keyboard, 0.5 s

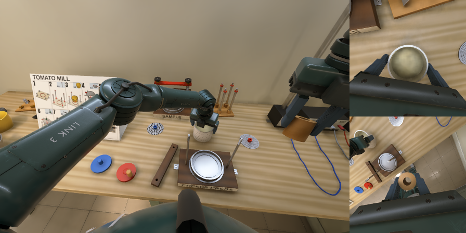R 259 200 197, 0 100 0, 87 0 -49, 39. L 140 486 462, 15 95 27, 88 0 -48, 98. Base. Head 5 42. Camera 546, 0 67 74, 100 0 0

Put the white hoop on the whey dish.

R> x5 L> x9
